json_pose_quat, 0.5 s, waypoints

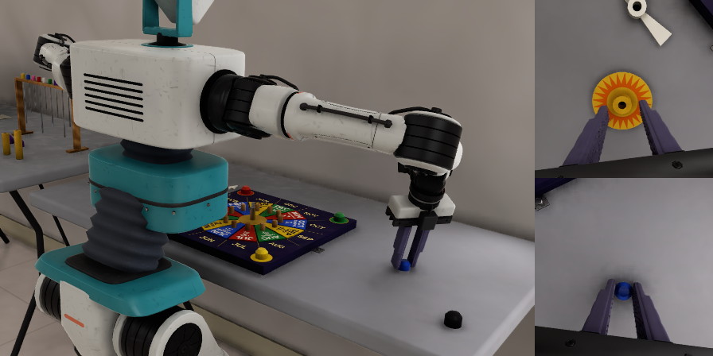R 398 -395 20, 19 25 -95, 79 -61 0, 27. L 405 379 52, 0 0 -100, -62 -79 0, 48. Base. Camera -773 -906 573, 76 58 -29, 62 -79 4
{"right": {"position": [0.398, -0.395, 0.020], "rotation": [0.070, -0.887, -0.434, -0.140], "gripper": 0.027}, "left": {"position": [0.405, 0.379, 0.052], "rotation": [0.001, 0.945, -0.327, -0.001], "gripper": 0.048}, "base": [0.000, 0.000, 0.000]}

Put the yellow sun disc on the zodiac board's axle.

{"right": {"position": [0.386, -0.361, 0.049], "rotation": [0.079, -0.858, -0.490, -0.135], "gripper": 0.000}, "left": {"position": [0.405, 0.380, 0.052]}}
